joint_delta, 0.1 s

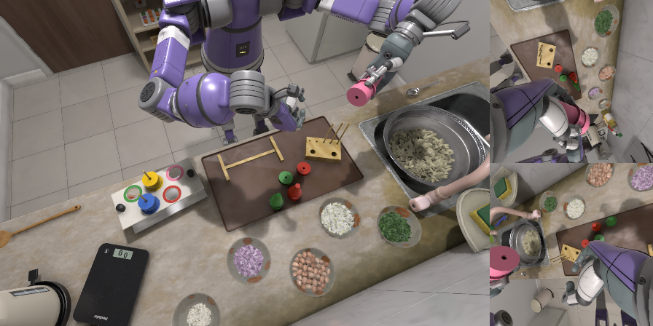R joints 97 29 -52 87 106 -91 104, 466 20 337, -49 82 -30, 50 -1 -87, 11, tips 17 28 106, 18 65 108, 6 43 74, -10 40 66. L joints 91 51 -37 97 -75 85 -21, 522 137 400, 38 -93 -4, 2 -4 100, 32, tips 16 -22 124, 24 -68 125, 6 -69 125, -10 -43 56. Torso joints 494. Base. Camera 814 -256 855, -42 13 -90, 34 94 -2

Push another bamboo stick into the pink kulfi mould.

R505464475502439508399499t500498500i500498500m500500500r500500500 L516495496433528537518485t505460484i497518494m499520491 B500500500
